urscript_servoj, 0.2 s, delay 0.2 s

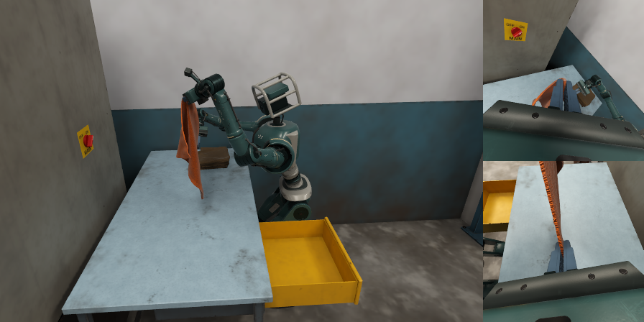R joints 85 29 -60 93 -73 75 -38, 472 13 1077, 0 72 -69, 98 15 16, 3. L joints 126 56 -53 65 114 -95 4, 442 338 1417, 63 -68 -38, -62 -73 28, 5. Torso joints 326. Base. Camera 199 1582 1686, 1 -91 -41, -100 -1 -1
servoj([1.4781, 0.5077, -1.0516, 1.6302, -1.2789, 1.3161, -0.6651]) # right
rq_move(247) # right
servoj([2.1934, 0.9748, -0.9282, 1.1326, 1.9840, -1.6618, 0.0700]) # left
rq_move(244) # left
set_torso([0.326])
set_base([0.000, 0.000, 0.0000])

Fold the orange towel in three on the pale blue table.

servoj([1.7082, 0.4075, -1.1093, 1.4477, -1.3533, 1.5023, -0.6487]) # right
rq_move(253) # right
servoj([2.1649, 1.0606, -0.9799, 1.1194, 1.9500, -1.6631, 0.0900]) # left
rq_move(255) # left
set_torso([0.327])
